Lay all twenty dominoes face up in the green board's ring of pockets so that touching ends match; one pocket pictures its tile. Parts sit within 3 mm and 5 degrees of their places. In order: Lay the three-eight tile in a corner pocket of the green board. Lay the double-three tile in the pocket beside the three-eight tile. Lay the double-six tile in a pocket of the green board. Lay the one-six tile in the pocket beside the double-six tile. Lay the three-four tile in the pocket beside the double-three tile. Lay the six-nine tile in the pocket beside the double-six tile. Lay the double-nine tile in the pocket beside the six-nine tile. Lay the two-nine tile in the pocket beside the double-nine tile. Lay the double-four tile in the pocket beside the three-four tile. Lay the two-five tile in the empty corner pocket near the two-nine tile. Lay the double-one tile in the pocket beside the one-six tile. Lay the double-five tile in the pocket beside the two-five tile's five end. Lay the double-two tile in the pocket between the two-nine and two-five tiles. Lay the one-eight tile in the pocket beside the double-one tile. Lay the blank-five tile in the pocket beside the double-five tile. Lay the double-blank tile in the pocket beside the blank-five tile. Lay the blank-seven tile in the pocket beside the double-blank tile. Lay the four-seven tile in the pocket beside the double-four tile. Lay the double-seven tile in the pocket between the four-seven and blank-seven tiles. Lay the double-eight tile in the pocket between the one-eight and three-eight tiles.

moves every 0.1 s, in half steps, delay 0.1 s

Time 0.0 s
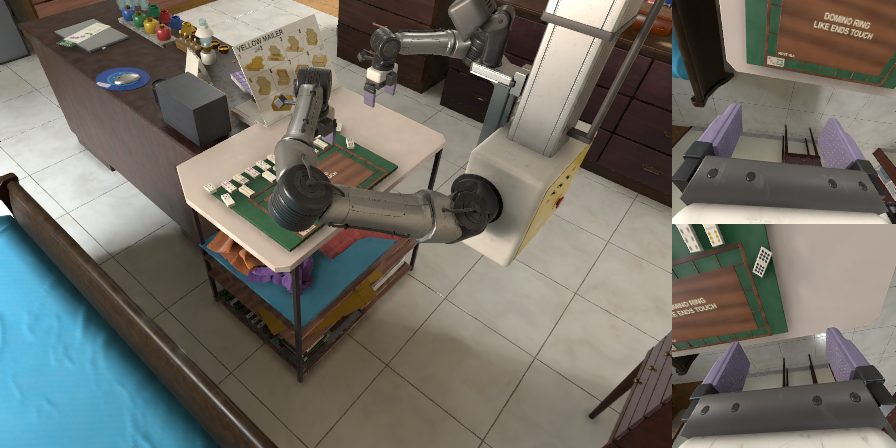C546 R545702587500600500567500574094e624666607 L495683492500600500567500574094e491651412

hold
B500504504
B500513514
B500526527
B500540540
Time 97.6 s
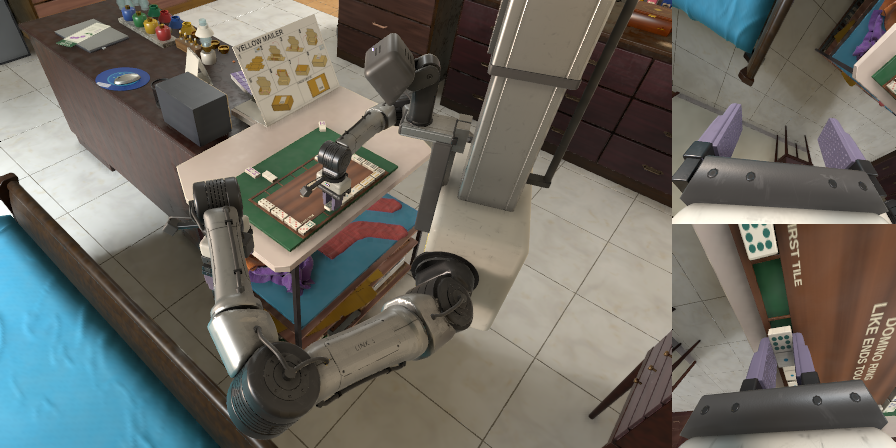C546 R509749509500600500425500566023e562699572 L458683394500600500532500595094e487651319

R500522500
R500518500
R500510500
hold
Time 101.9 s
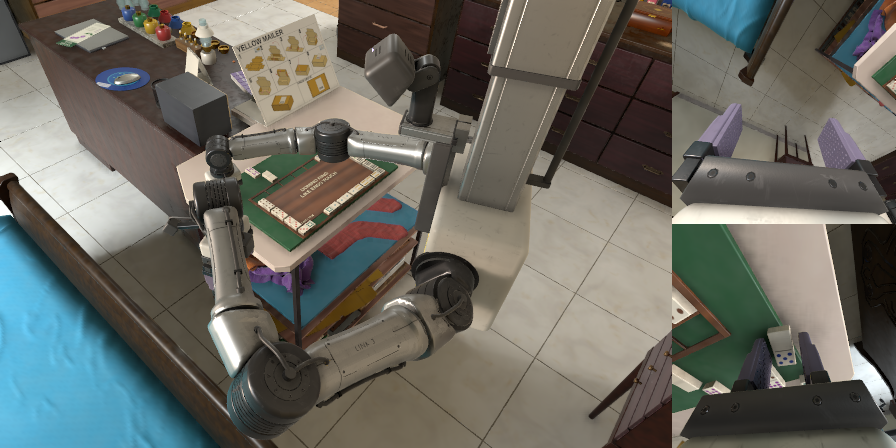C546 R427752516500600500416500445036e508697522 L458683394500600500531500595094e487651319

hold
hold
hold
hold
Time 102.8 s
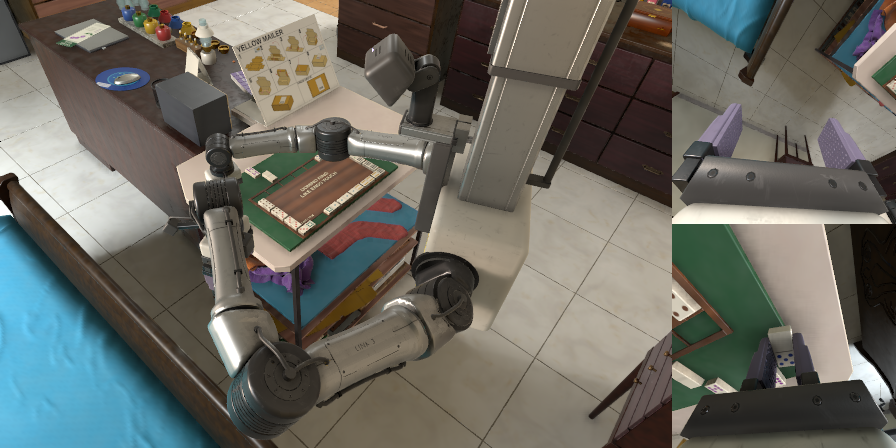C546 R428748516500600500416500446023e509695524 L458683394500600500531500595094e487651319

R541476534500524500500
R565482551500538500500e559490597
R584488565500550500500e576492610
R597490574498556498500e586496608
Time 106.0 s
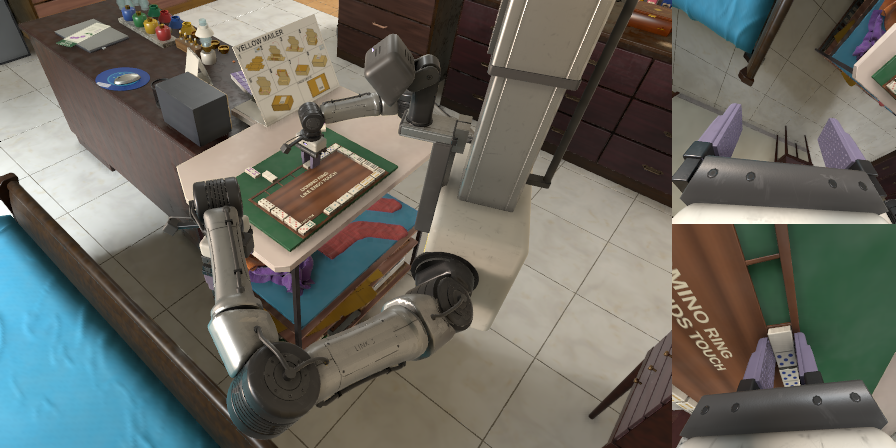C546 R490752564500600500425500566036e571696575 L458683394500600500532500595094e487651319

hold
R500492500
R500480500
R495470497500508500500
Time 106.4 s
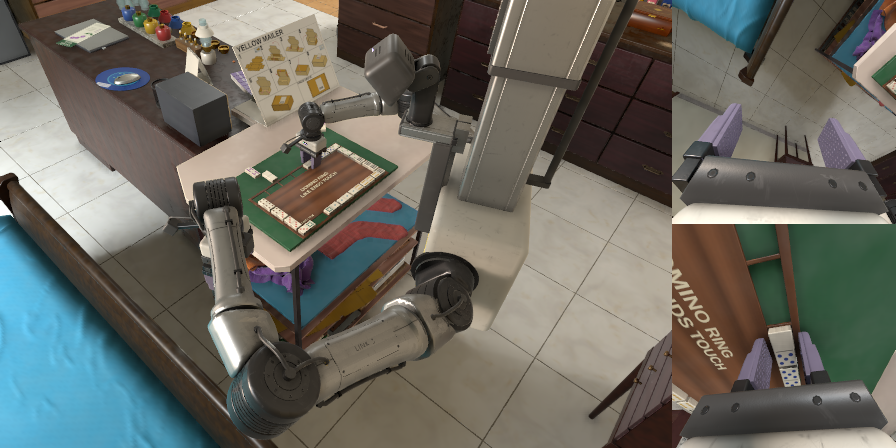C546 R490751564500600500425500566036e571695575 L458683394500600500532500595094e487651319

R486470493500518500500
R472474486500536500500
R458480477500556500500e454490488
R446484469500572500500e443494482
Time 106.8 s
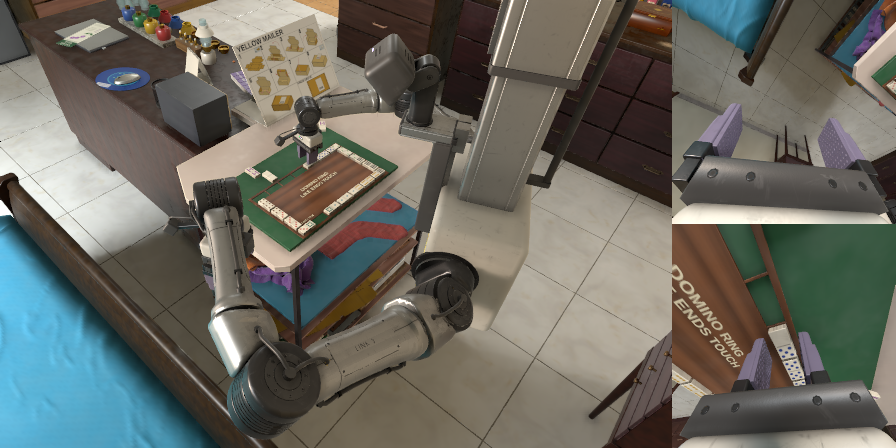C546 R486746562500600500439500579036e568694575 L459683394500600500531500595094e487651319

R439486465500582500500
R436490463500588500500
R436492463500590500500
R436496463500590500500
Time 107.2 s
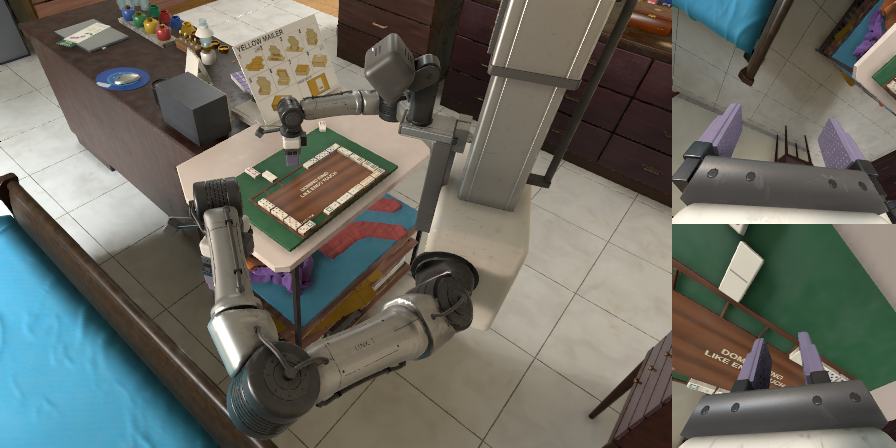C546 R473743555500600500495500600036e555694570 L458683394500600500532500595094e487651319

R436502463500588500500e434502464
R443508466500578500500
R453512474500564500500
R469514482500546500500
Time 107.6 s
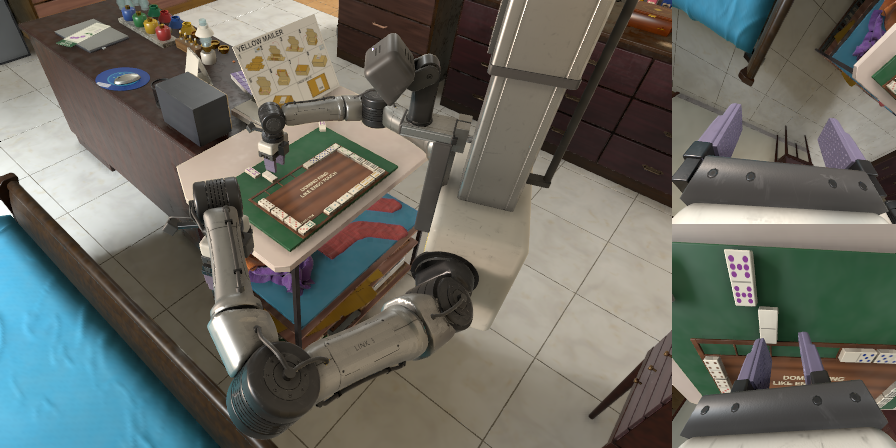C546 R461744547500600500552500585036e542695563 L458683394500600500531500595094e487651319

R481514490500528502500
R491510496500514502500
hold
hold
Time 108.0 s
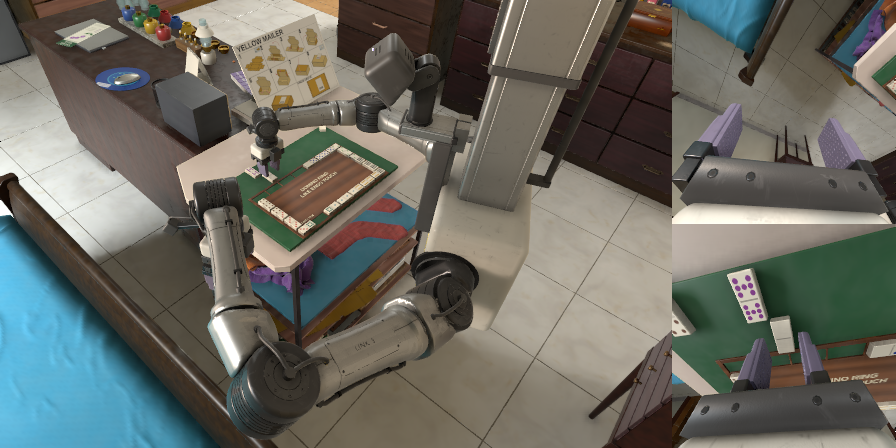C546 R457746545500600500568500574036e537697559 L458683394500600500532500595094e487651319

hold
R500516500
R500528500
R502532498
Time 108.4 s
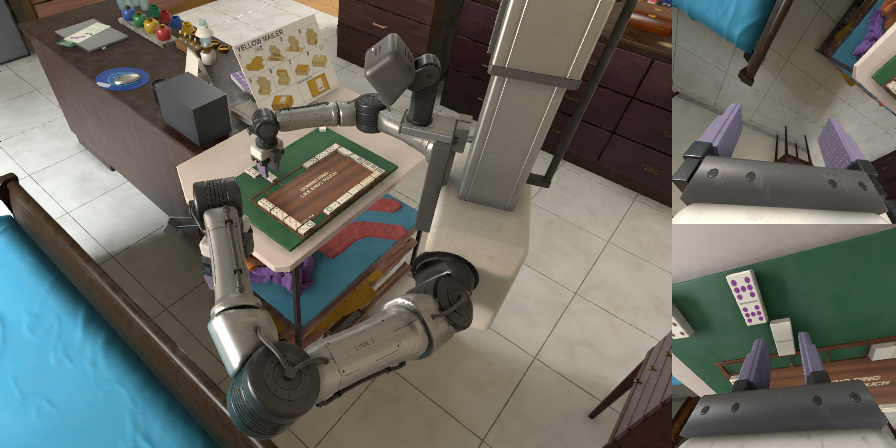C546 R457749545500600500567500574036e537698559 L458683394500600500532500595094e487651319

R500522500500500500482
R500512500
hold
R500500500
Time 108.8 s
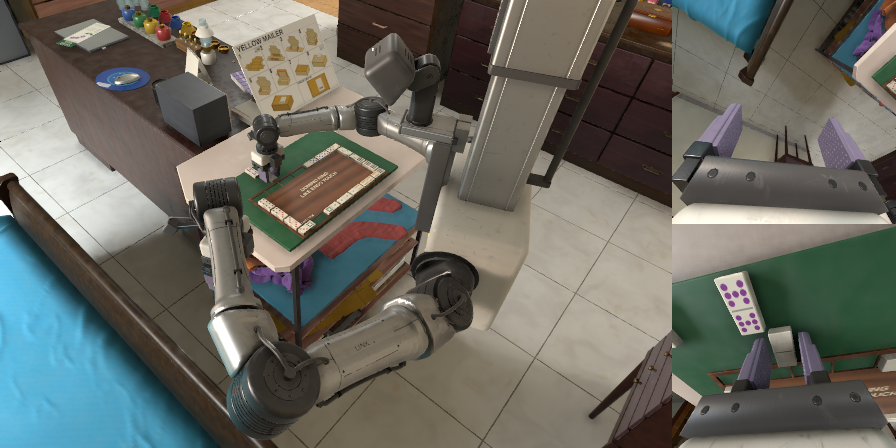C546 R457752545500600500567500574031e537700558 L458683394500600500531500595094e487651319

hold
hold
R500498500
R500484500
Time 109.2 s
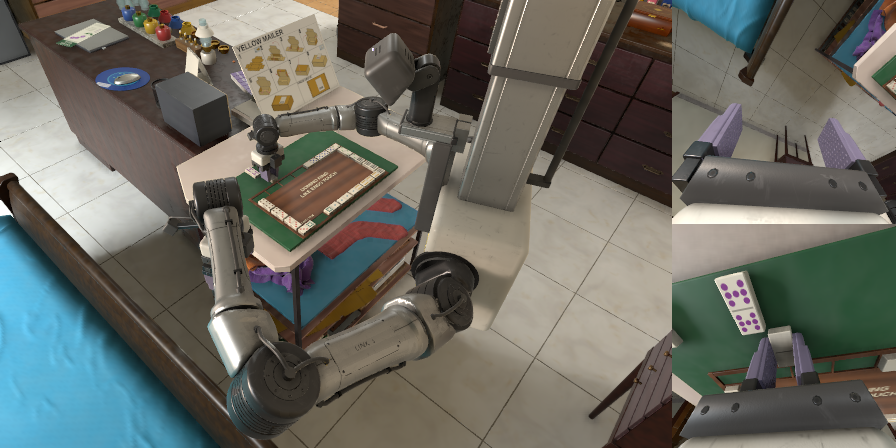C546 R457752545500600500567500574023e537700558 L458683394500600500532500595094e487651319

R500470500500502500500
R507468503500512500500
R513476505500526500500
R525482509500546500500e520486518
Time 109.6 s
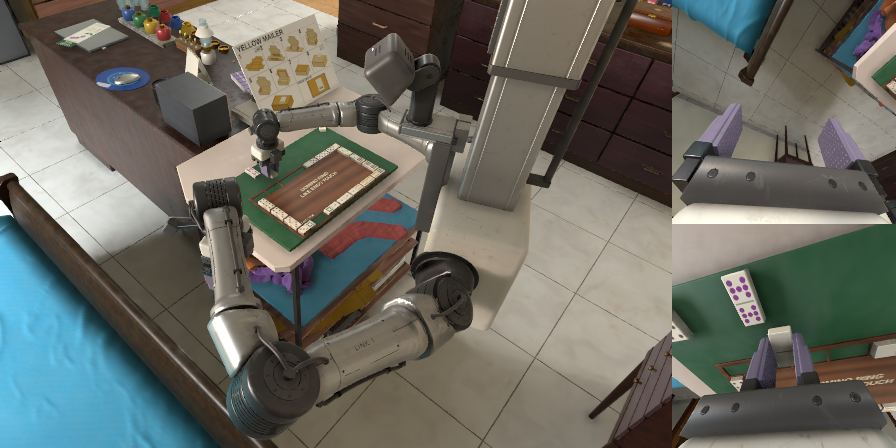C546 R458747546500600500572500570023e538698559 L458683394500600500532500595094e487651319

R535488510500562498500
R542490515500576498500
R544494515500584500500
R547496516500588500500
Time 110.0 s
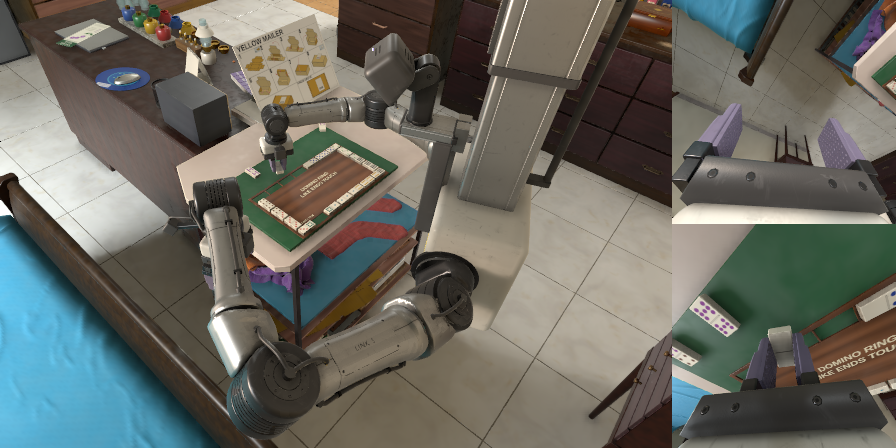C546 R467744548500600500598500520023e546697565 L458683394500600500532500595094e487651319

R547500516500586500500
R544504515500586500500e542500521
R542508513500584500500e541498519
R538510512500570500500
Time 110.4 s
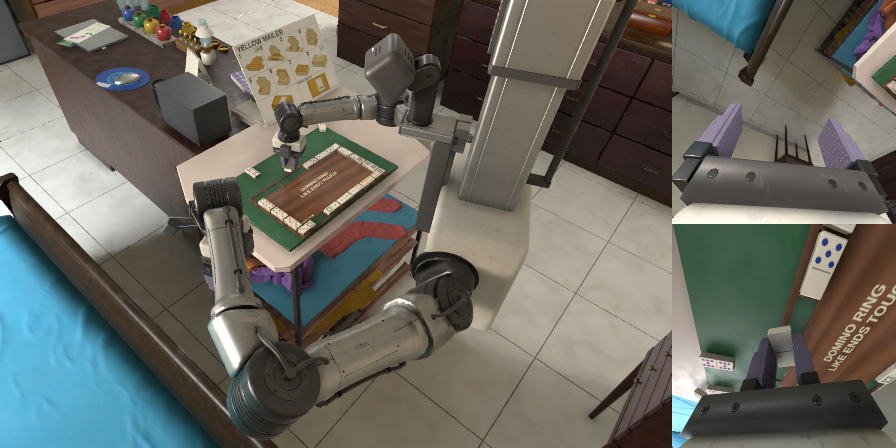C546 R476745552500600501591500459023e556697570 L458683394500600500532500595094e487651319

R529514510500554500500
R518514506498536498500
R509510504498520500500
R504506501500508500500
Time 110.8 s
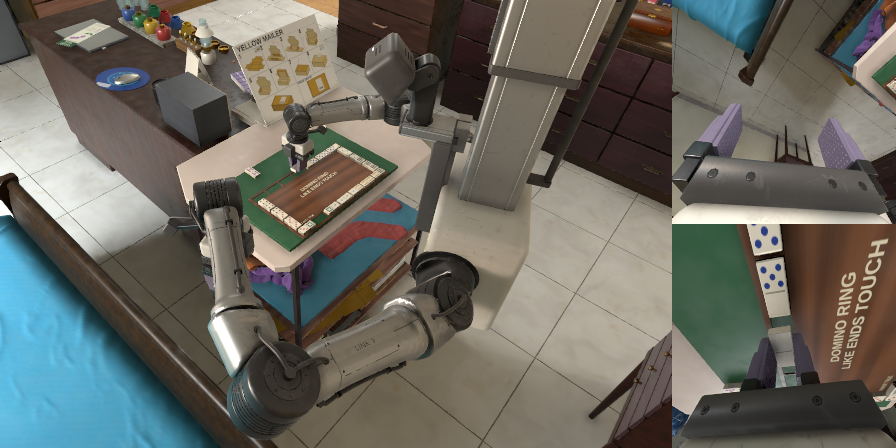C546 R480747553500600500576500435023e560698571 L459683394500600500531500595094e487651319

hold
hold
hold
R498510500
R498520502
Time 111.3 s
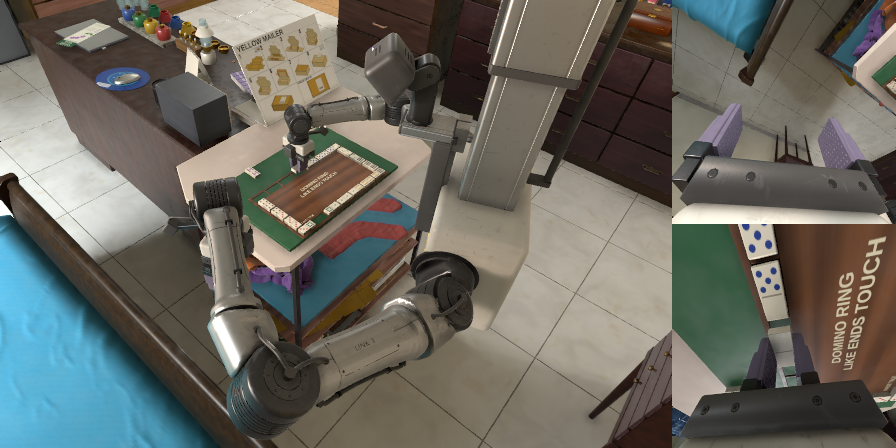C546 R481748553500600500575500434023e560699571 L458683394500600500531500595094e487651319

R500524500
R500518500
R500510500
hold
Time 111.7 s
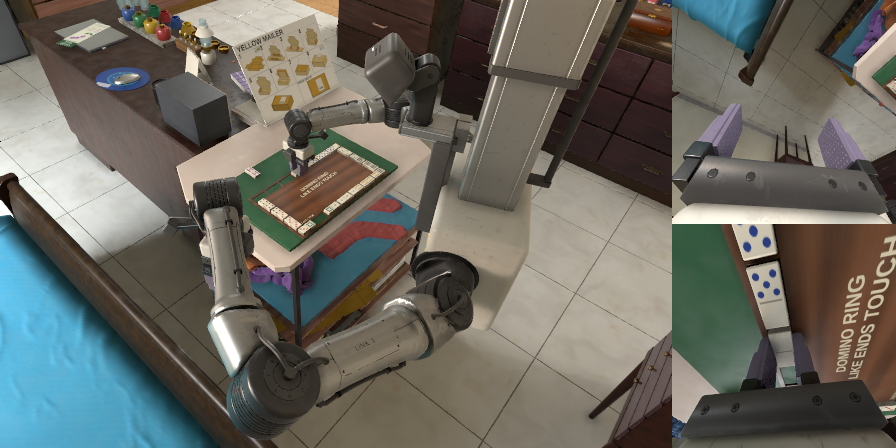C546 R481752553500600500575500434023e560700571 L458683394500600500532500595094e487651319

hold
R500502500500500500513
hold
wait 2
R500500500
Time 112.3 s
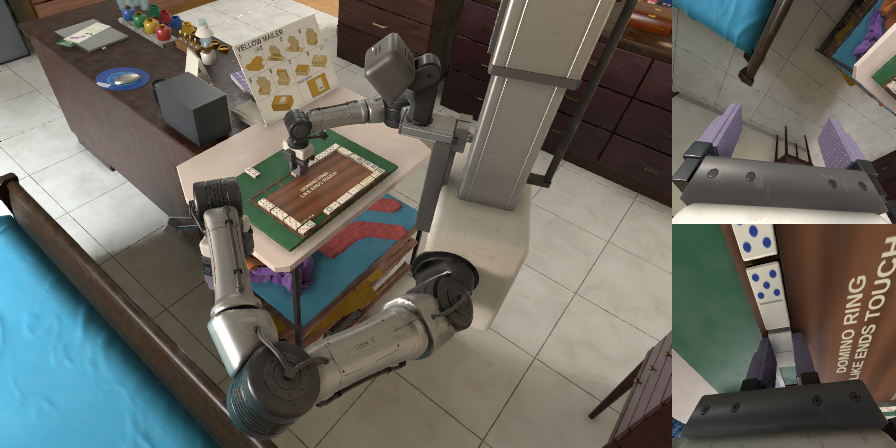C546 R481752553500600500575500434027e560700571 L458683394500600500532500595094e487651319

hold
R500492500
R500480500
R502472508500498500500
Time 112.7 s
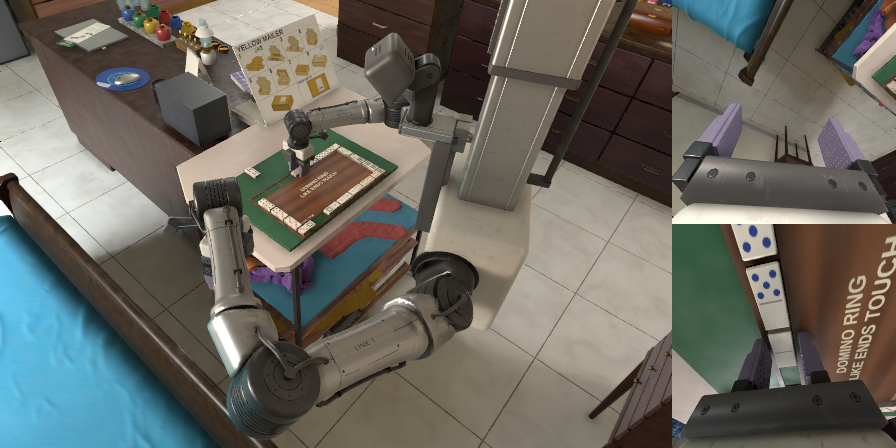C546 R481751553500600500575500434036e560700571 L458683394500600500532500595094e487651319

R505472521500492500500
R512476544500484500500
R520480569500476500500
R524484589500470500500e536480514
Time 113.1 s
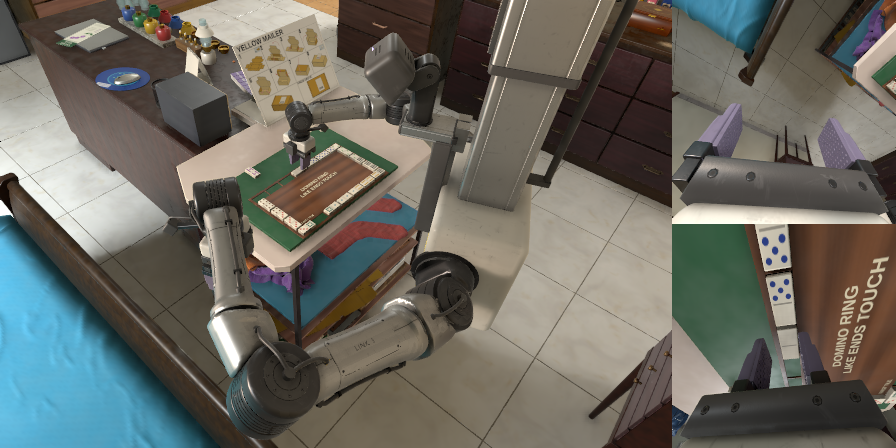C546 R482746560500600500580500440036e564697573 L458683394500600500532500595094e487651319

R527488601500466500500
R528490606500464500500
R531492608500462500500
R531494608500462500500
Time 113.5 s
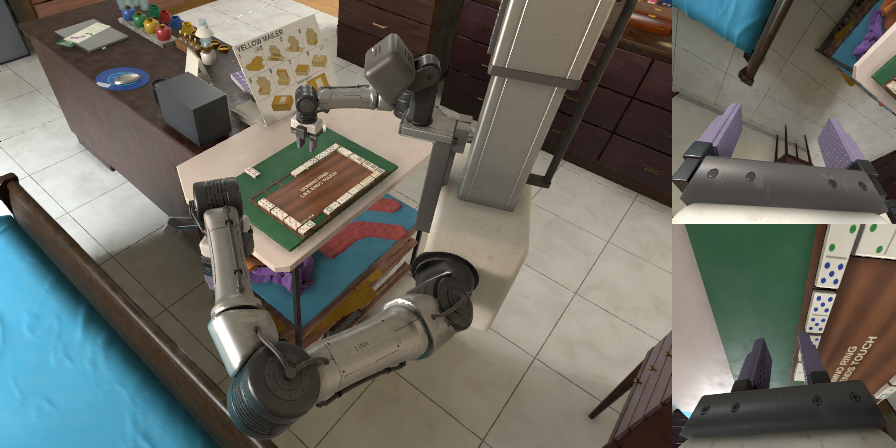C546 R487743578500600500591500459036e569695575 L458683394500600500532500595094e487651319

R529498608500462500500
R529502608502462502500
R528506606502462502500e494492499
R526508595502466500500
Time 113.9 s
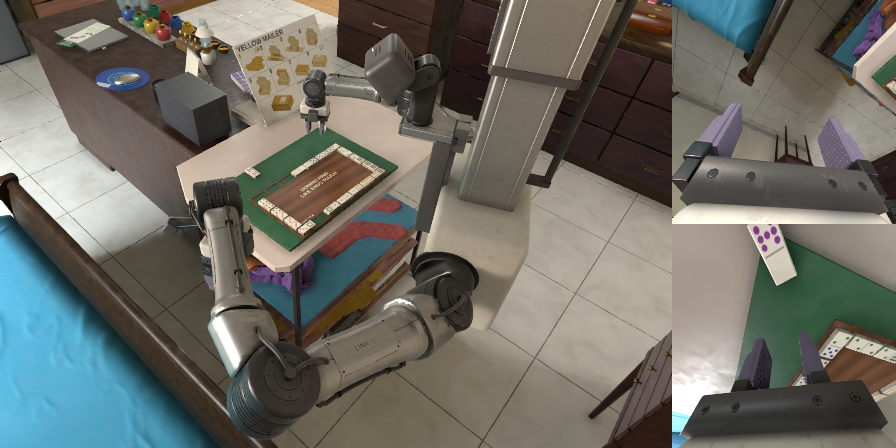C546 R495743604500600500599500489036e571694575 L458683394500600500532500595094e487651319

R519510576500472500500
R514514552500480500500
R509514531502488500500
R503510514502494500500
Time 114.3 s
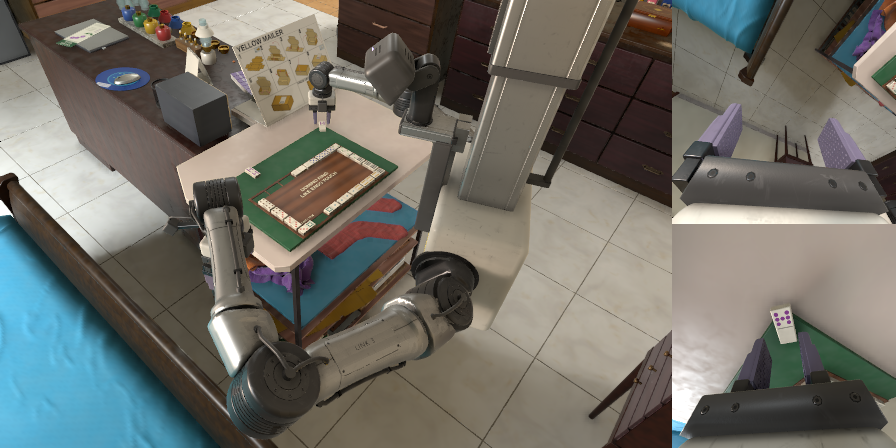C546 R499745618500600499600500506036e567694574 L458683394500600500532500595094e487651319

R499504504
hold
hold
R500500500
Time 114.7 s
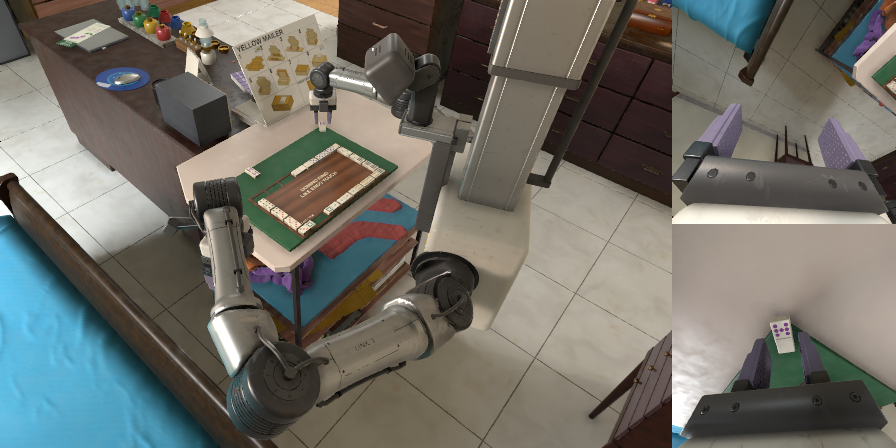C546 R499746620500600500600500509036e566694574 L458683394500600500532500595094e487651319

R500508500
R500522502
R500530500
R500526500
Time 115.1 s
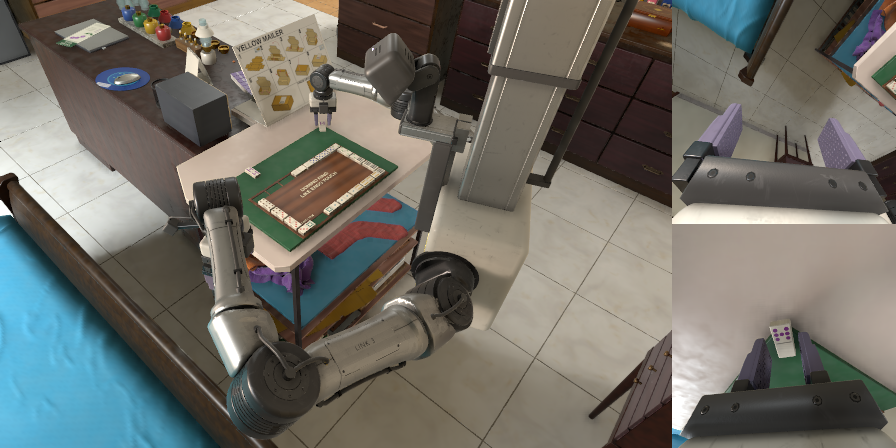C546 R499749620500600500600500509036e566695574 L458683394500600500532500595094e487651319

R500518500500500500482
hold
hold
R500500500
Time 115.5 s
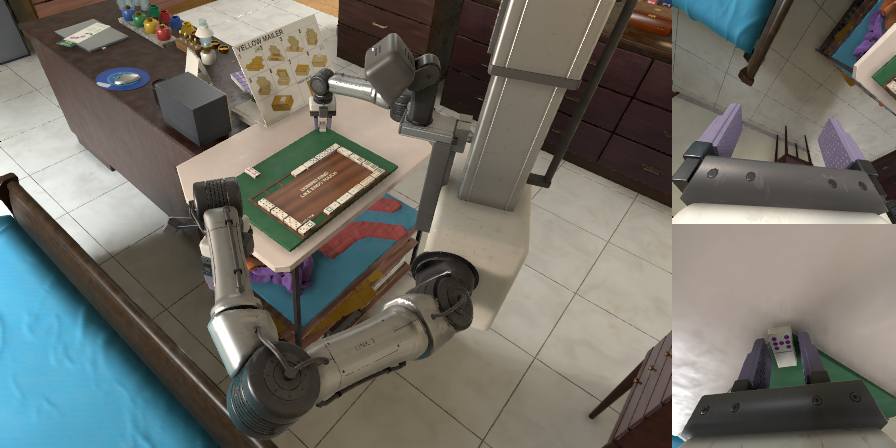C546 R499752620500600500600500509036e565697573 L458683394500600500532500595094e487651319

hold
hold
hold
hold
R500492500
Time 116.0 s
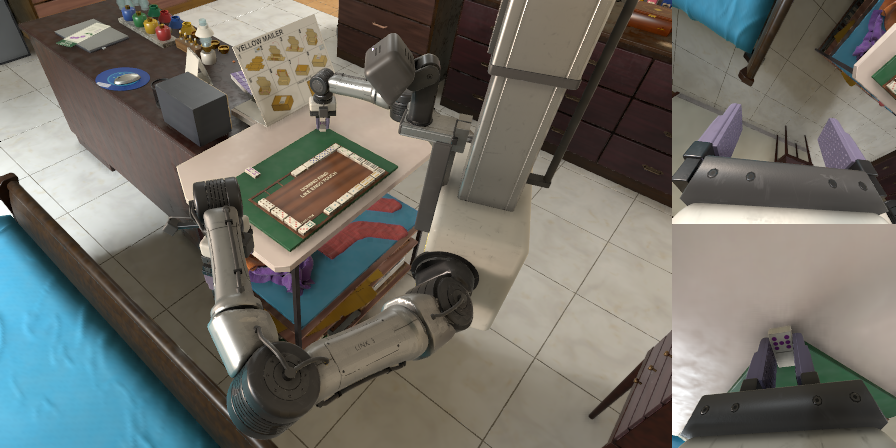C546 R499752620500600500600500509023e565697573 L458683394500600500532500595094e487651319

R500476500
R496468493500492500500
R494470481500482500500
R486478456500464500500
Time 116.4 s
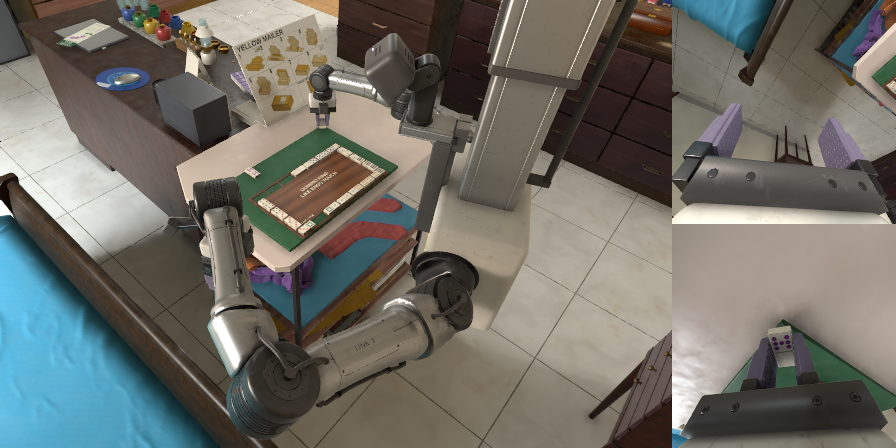C546 R498747619500600500599500513023e566695574 L458683394500600500532500595094e487651319

R476484432500442500500
R467488411500424500500e511494504
R463490400498414500500e504494501
R462492396498410500500e494496499
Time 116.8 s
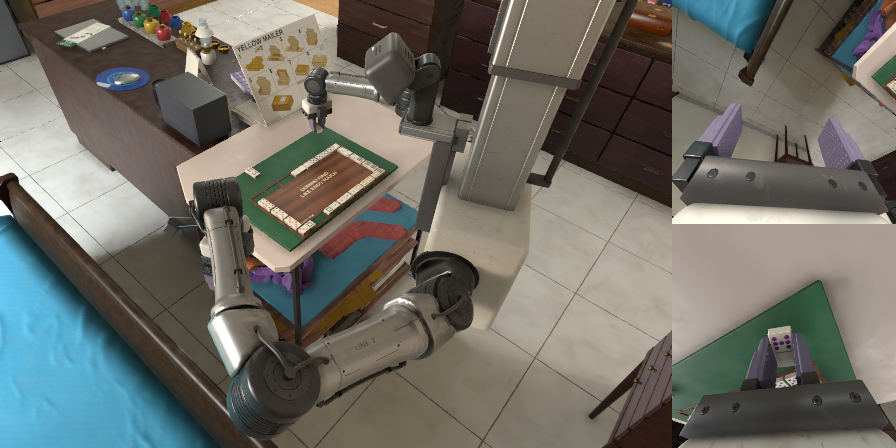C546 R492744601500600500579500562023e570693575 L458683394500600500532500595094e487651318

R462494394500408500500e485500497
R461496392500406500500e478500495
R461498392500408500500e473504492
R462500394498408498500e464506488
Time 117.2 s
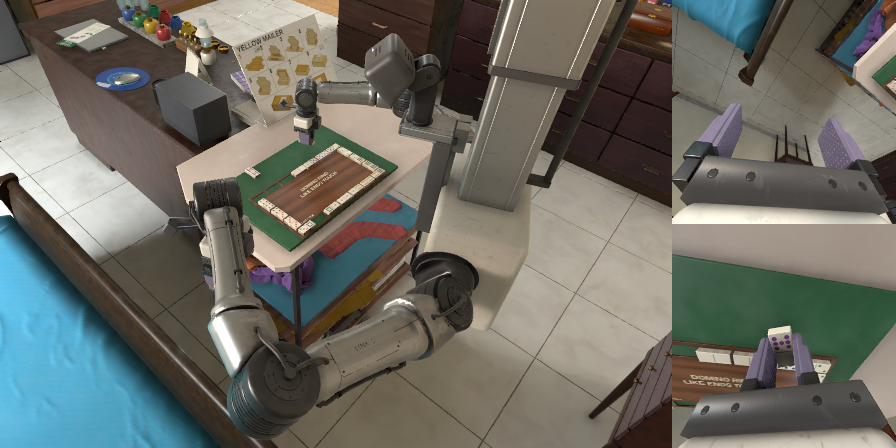C546 R485743581500600501530499595023e567693574 L458683394500600500531500595094e487651319

R462504394498408498500e458504485
R462508394500408500500e457504483
R462510394500410502500
R466512405500418500500
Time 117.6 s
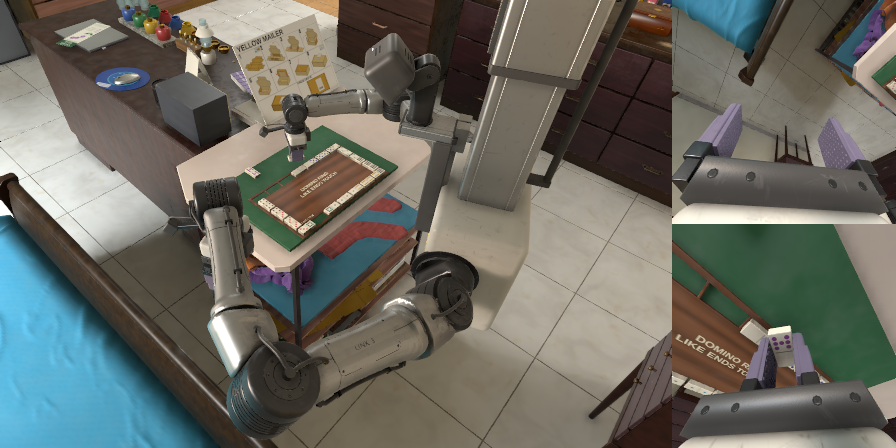C546 R476744556500600500456500590023e556695570 L458683394500600500532500595094e487651319

R472514422500434500500
R482514447498454500500
R489512470498472500500
R495508487500486500500
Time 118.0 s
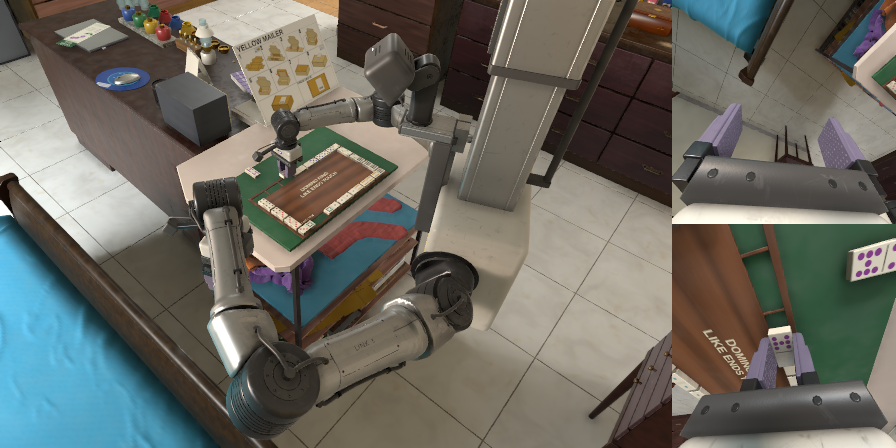C546 R471747543500600500426500568023e550697567 L458683394500600500532500595094e487651319

R499504496
hold
hold
hold
R500510500
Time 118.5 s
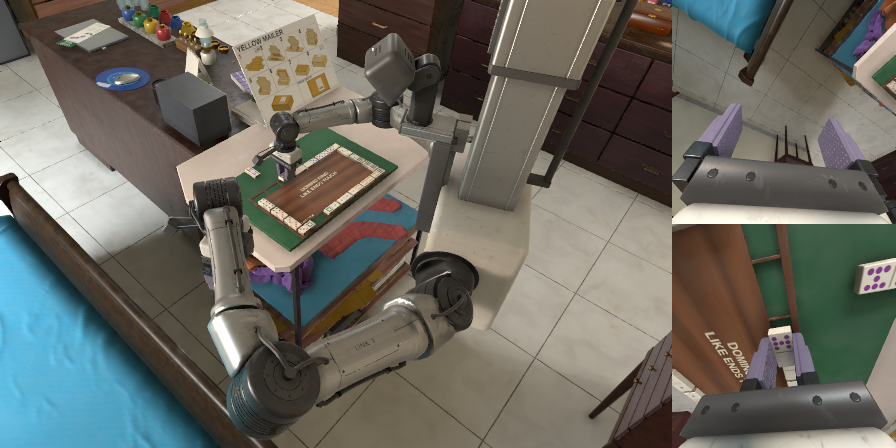C546 R471748543500600500425500566023e549697566 L458683394500600500532500595094e487651319

R498522500
R500524500
R500518500
R500510500
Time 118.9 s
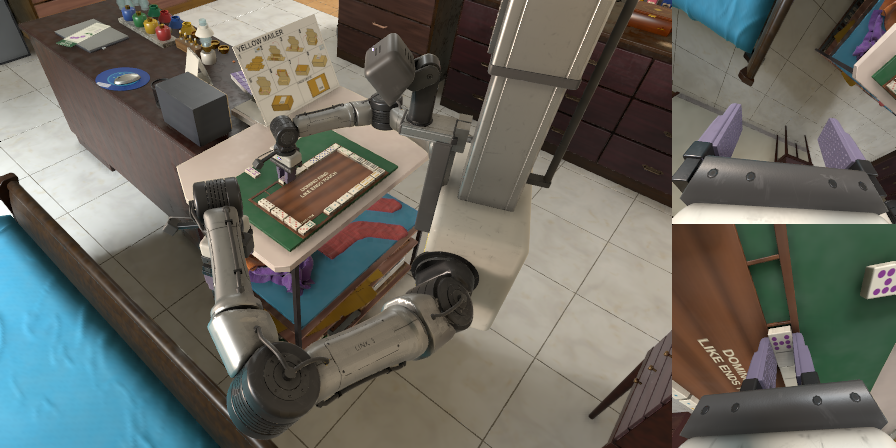C546 R471752543500600500425500566023e549699566 L458683394500600500531500595094e487651319

hold
hold
R500500500500500500513
hold
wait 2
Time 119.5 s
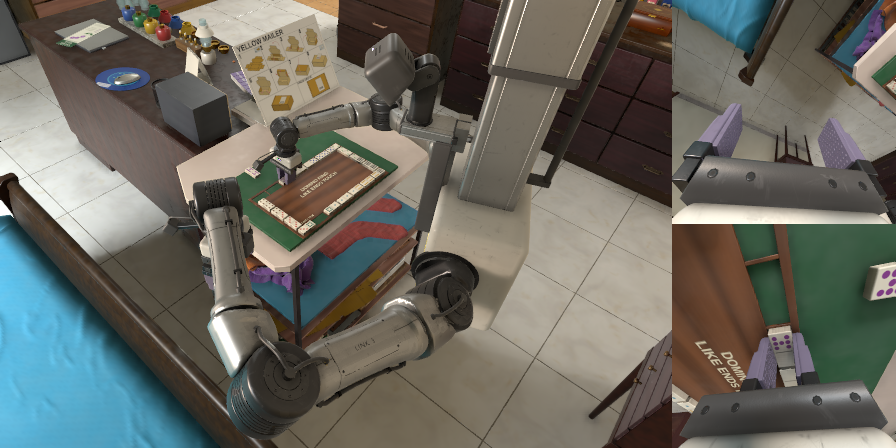C546 R471752543500600500425500566023e549699566 L458683394500600500532500595094e487651319

hold
hold
R500494500
R500480500
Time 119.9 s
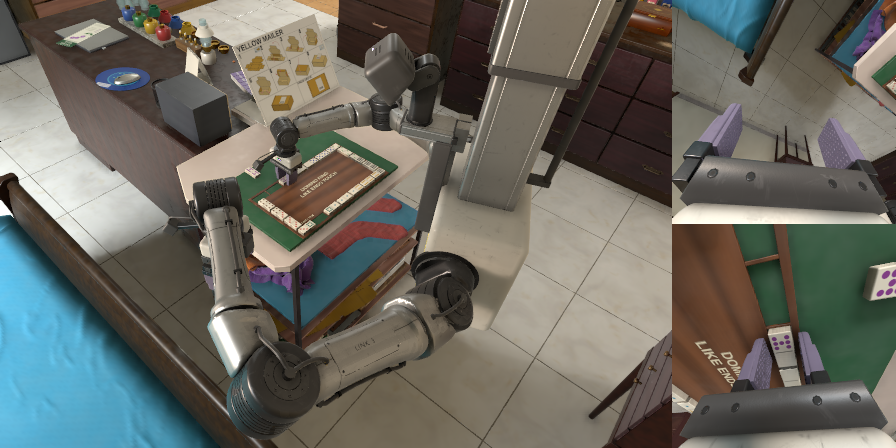C546 R471752543500600500425500566036e549699566 L458683394500600500532500595094e487651319

R500470500
R500466500
R500460500e497474503
R500450500
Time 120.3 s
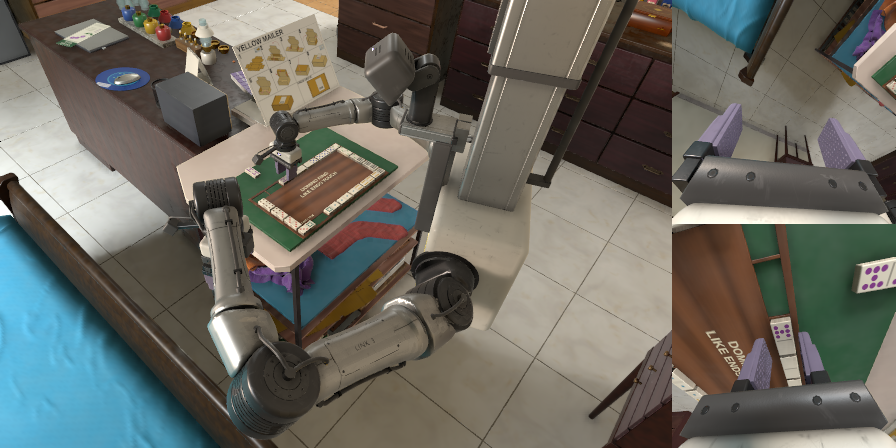C546 R471746543500600500425500566036e549697566 L458683394500600500532500595094e487651319

R500452500
R500468500
R500484500
hold
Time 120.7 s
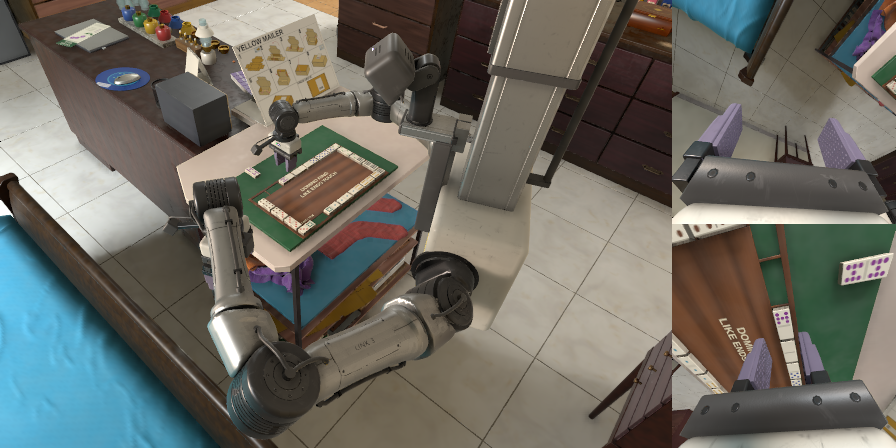C546 R471737543500600500425500566036e549693567 L458683394500600500532500595094e487651319

hold
hold
R500496500 L500496500
R500486500e500486500 L500486500e500486500
R498472500e500470500 L500472500e500470500
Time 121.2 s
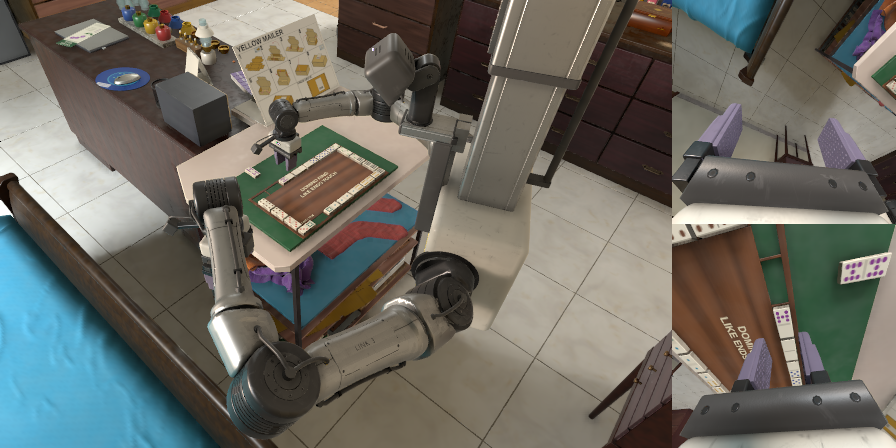C546 R471736543500600500425500566036e549691567 L459682394500600500531500595094e487650319

R498458500e500458500 L500458500e500458500
R500448500e500454500 L500448500e500454502
R500448500e500454500 L500448500e500454502
R500452500e500456500 L500452500e500456502
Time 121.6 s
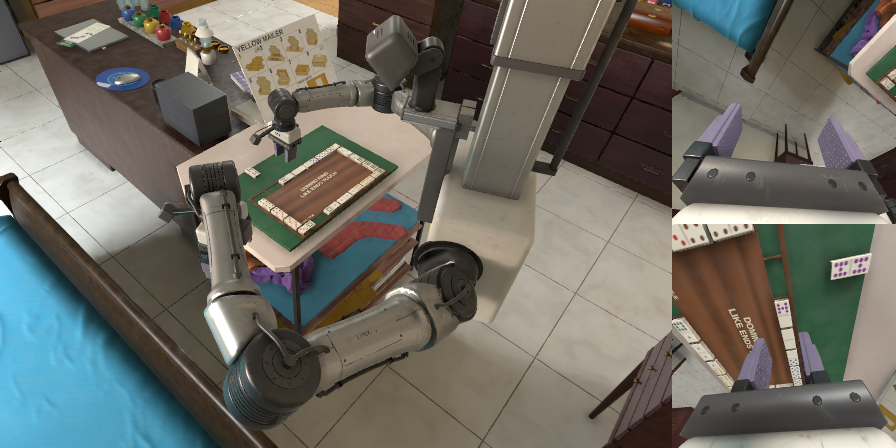C546 R471726543500600500425500566036e549682567 L458672394500600500531500595094e488641319

R500460500e500460500 L500460500e500460500
R500462500e500462500 L500462500e500462500
R500464500e500462500 L500464500e500462500
R500462500e500462500 L500464500e500462500
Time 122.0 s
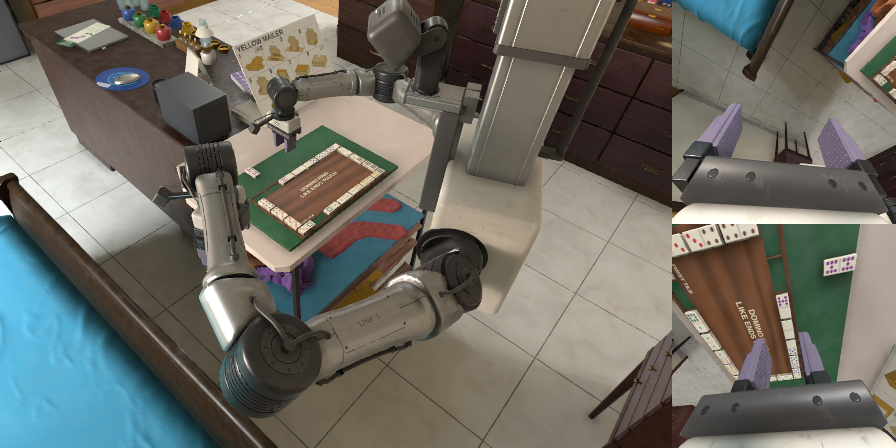C546 R471718543500600500425500566036e549676567 L458664394500600500531500595094e488634319

R500462500e500462500 L500462500e498462500
R500460500e500460500 L500460500e498460500
R500462500e500458500 L500462500e500458500
R500472500e500464500 L500472500e500462498
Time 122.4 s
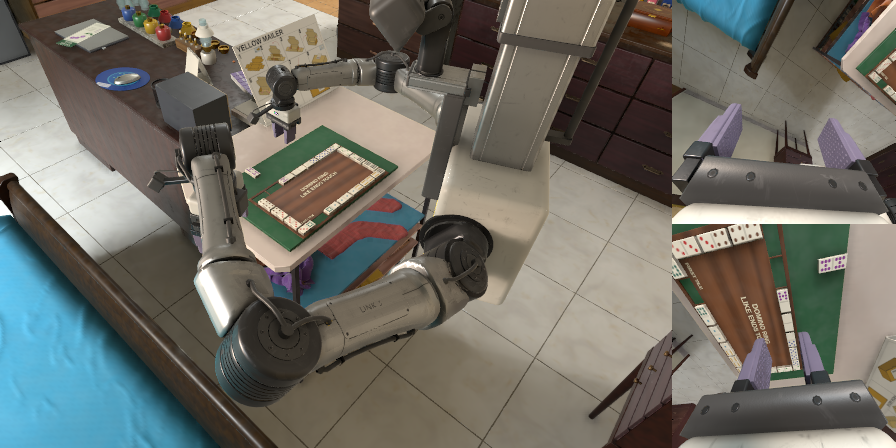C546 R471709543500600500425500566036e549665567 L458655394500600500531500595094e487624319

R500488500e500480500
hold
L500500500
R500496500
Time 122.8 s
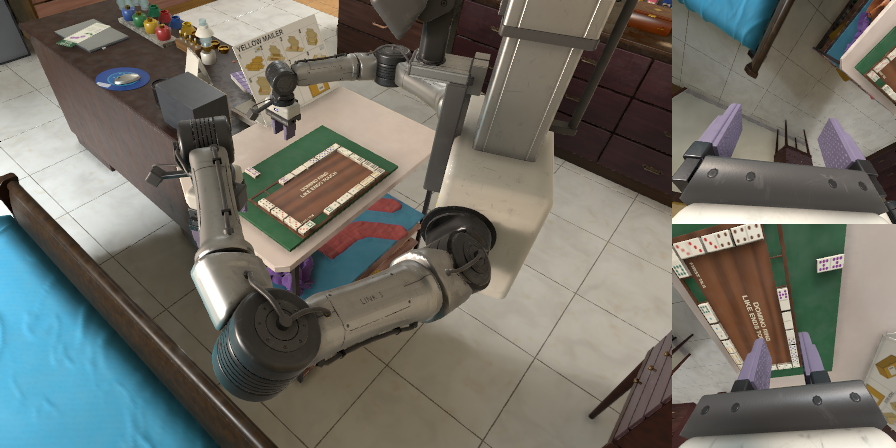C546 R471708543500600500425500566036e549662567 L459654394500600500531500595094e487622318

hold
hold
B500500506
B500500516
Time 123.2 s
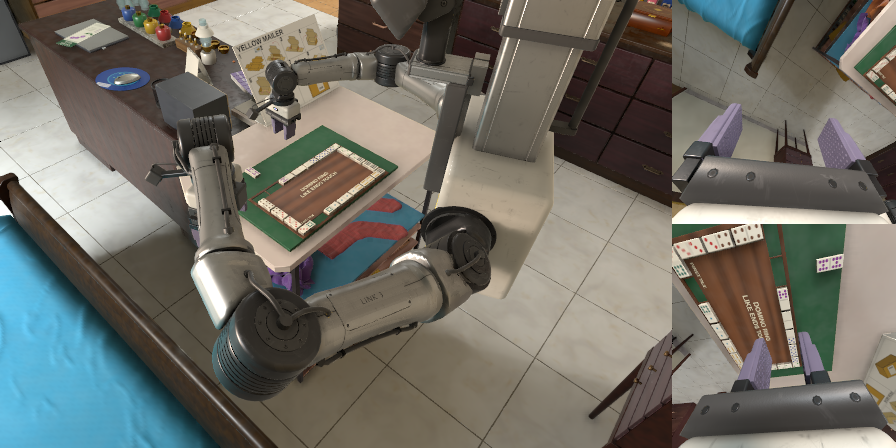C546 R471707543500600500425500566036e549662567 L458653394500600500531500595094e487621319

B500500529
B500500541
B500500552
B500500561
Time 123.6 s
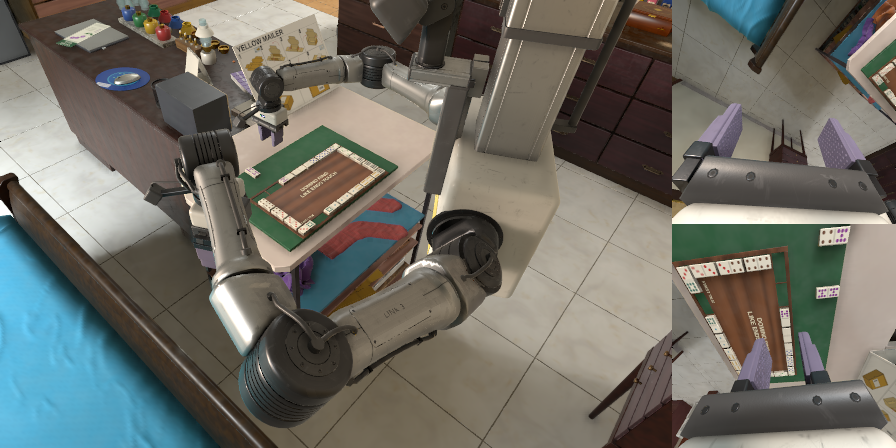C546 R458707529500600500418500557036e533662562 L463653379500600500520500598094e501621308

B500500569
B500500574
B500500577
B500500579
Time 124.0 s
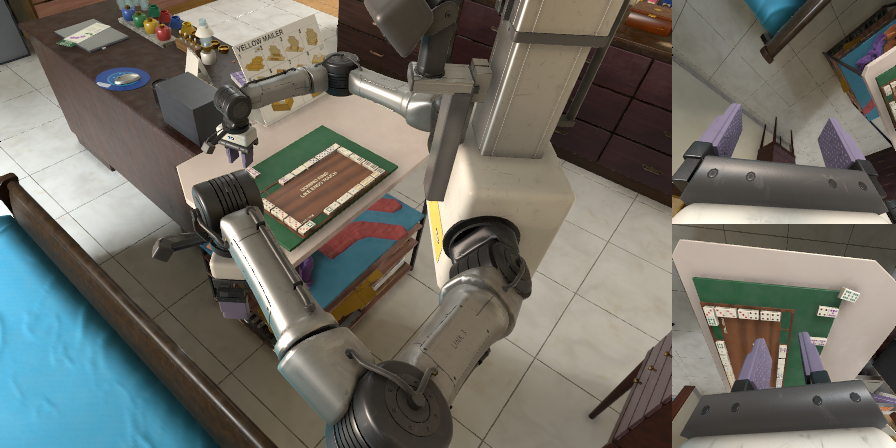C546 R439707499500600500408500538036e505662548 L476653354500600500499500600094e528622293

B500500578
B500500574
B500500569
B500500562
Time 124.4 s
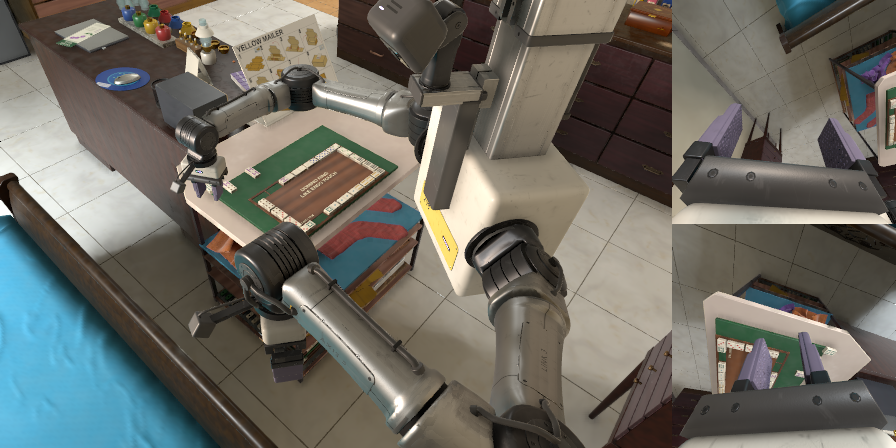C546 R428707469500600500402500519036e485662532 L492653334500600500479500598094e551622285

B500500554
B500500543
B500500531
B500500518
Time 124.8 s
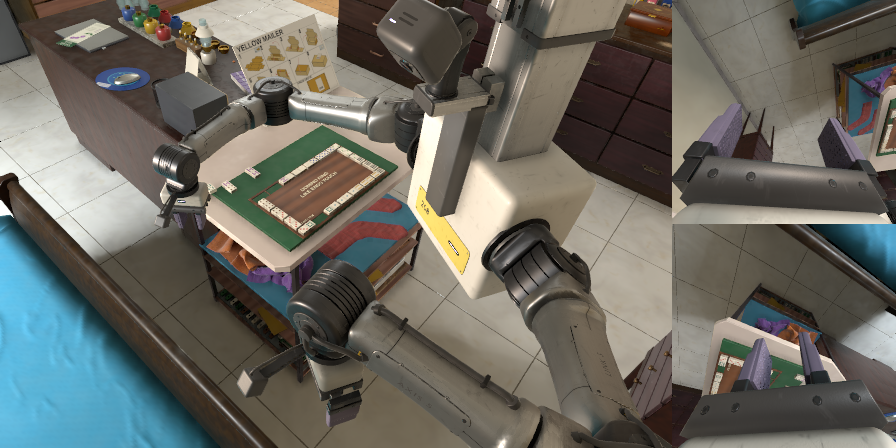C546 R423707444500600500400500504036e467662512 L508653321500600500464500593094e578622281

hold
hold
R499500515500504500529 B500500500
R501502531500508500500
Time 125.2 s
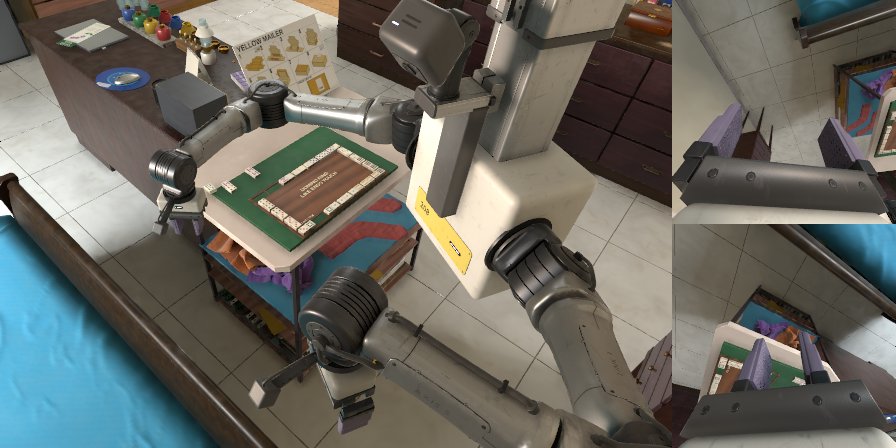C546 R423707443500600500400500503036e466662511 L509653320500600500463500593094e579621281

R503512557500514500500
R503524577500518500500
R501534596500522500500
R501538602500524500500
